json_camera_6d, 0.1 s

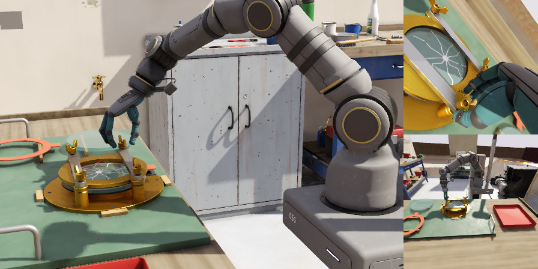R -177 15 1298, 1 96 28, -92 12 -36, 30, tips 13 18 105, 18 60 106, 4 61 105. Base. Camera 476, -1 -96 -29
{"arm": {"position": [-0.177, 0.015, 1.298], "rotation": [0.383, 0.257, -0.887, -0.924, 0.119, -0.365], "gripper": 0.030, "thumb": [0.013, 0.018, 0.105], "index": [0.018, 0.060, 0.106], "middle": [0.004, 0.061, 0.105]}, "base": [0.000, 0.000, 0.000]}

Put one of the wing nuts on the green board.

{"arm": {"position": [-0.177, 0.017, 1.299], "rotation": [0.383, 0.257, -0.887, -0.924, 0.119, -0.364], "gripper": 0.030, "thumb": [0.013, 0.018, 0.105], "index": [0.018, 0.060, 0.106], "middle": [0.004, 0.061, 0.105]}, "base": [0.000, 0.000, 0.000]}
